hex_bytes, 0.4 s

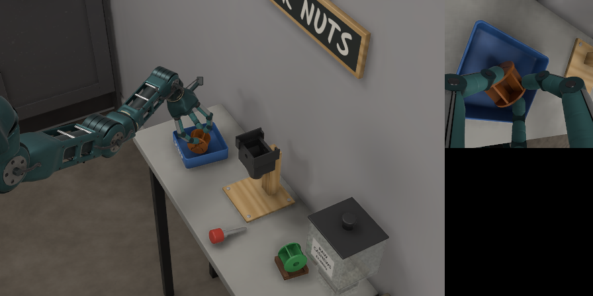R -63 1267 1416, 49 86 -11, 25 -26 -93, 35, tips 0 -31 152, 12 7 146, -28 16 152. Base. Camera 1343, 0 69 73, 100 0 0

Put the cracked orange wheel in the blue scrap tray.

800800800800800800BB180075982C81E81180674187783F800800800
